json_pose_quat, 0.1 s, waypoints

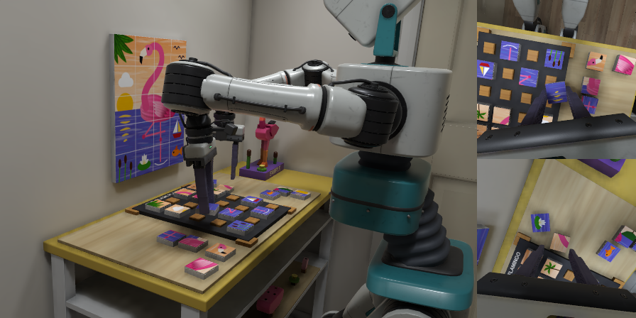R 566 -179 72, 0 -1 -100, -95 -31 0, 64. L 442 109 77, -14 -4 -99, -31 95 0, 48. Base. Camera -92 993 455, 44 -86 -24, -88 -47 6
{"right": {"position": [0.566, -0.179, 0.072], "rotation": [0.004, 0.808, -0.589, 0.006], "gripper": 0.064}, "left": {"position": [0.442, 0.109, 0.077], "rotation": [0.071, 0.155, -0.985, 0.009], "gripper": 0.048}, "base": [0.000, 0.000, 0.000]}

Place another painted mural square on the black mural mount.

{"right": {"position": [0.563, -0.187, 0.067], "rotation": [0.002, 0.787, -0.617, 0.002]}, "left": {"position": [0.431, 0.098, 0.073], "rotation": [0.071, 0.073, -0.995, 0.003], "gripper": 0.046}, "base": [-0.001, 0.000, 0.000]}
